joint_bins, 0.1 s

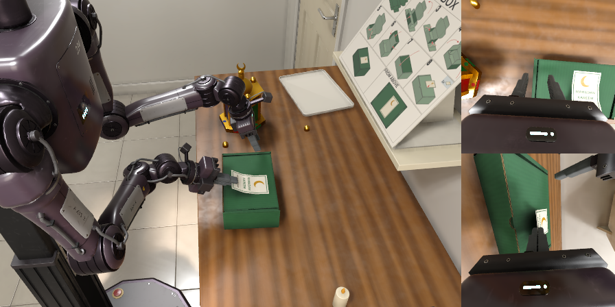R joints 12 1 -85 77 63 -36 -64, 429 118 965, 86 14 -49, 50 -3 87, 0. L joints 1 0 11 101 -32 -81 19, 516 255 990, 34 -2 -94, -5 -100 0, 40. Torso joints 936. Base. Camera 393 -678 1796, 3 74 -67, 100 -8 -4

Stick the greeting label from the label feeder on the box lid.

128 128 128 128 128 128 128 19 128 128 128 128 128 128 128 93 128 128 128 128
